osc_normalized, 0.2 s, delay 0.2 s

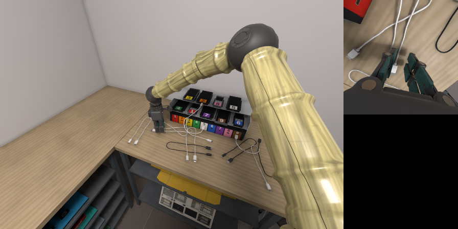R 797 84 37, 0 -8 -100, -100 4 0, 30. Base. Head 1 38. Camera 137 1 649, 79 1 -61, 2 -100 0

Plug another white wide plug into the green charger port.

[0.020, -0.003, -0.029, 0.000, 0.000, 0.000, 0.46, 0.000, 0.000, 0.000, 0.000, 0.000]
